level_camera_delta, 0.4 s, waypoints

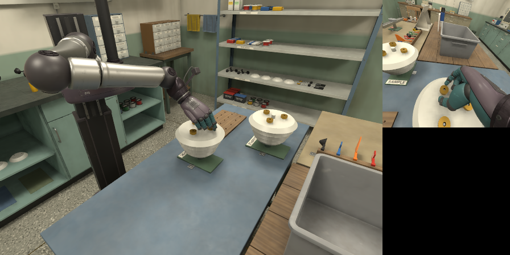R 59 412 698, 37 90 22, 56 -3 -82, 20, tips 15 23 124, 15 71 125, 6 43 74, -10 40 66, -21 39 59. Base. Camera 577, -1 51 86, 100 3 0

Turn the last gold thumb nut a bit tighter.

R500503500500500500493t500505500i500495500m500500500r500500500l500500500 B500500500
